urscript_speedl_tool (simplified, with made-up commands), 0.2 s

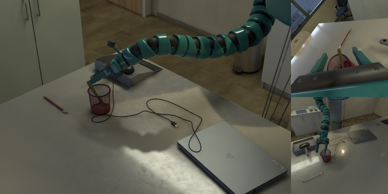R -221 1004 1619, -85 50 -14, 4 33 94, 80. Camera 1136, -1 56 83, 100 1 0

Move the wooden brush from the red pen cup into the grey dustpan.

speedl(in_tool([-0.017, 0.009, 0.066, -0.05, -0.02, 0.01]), a=5)
rq_move(162)
